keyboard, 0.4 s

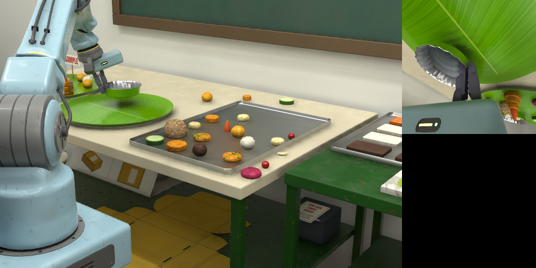R -270 378 1528, 29 95 8, -91 30 -29, 2. Camera 435, 0 32 95, 100 0 0

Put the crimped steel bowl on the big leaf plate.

> a33 f25 w12 q1 x2
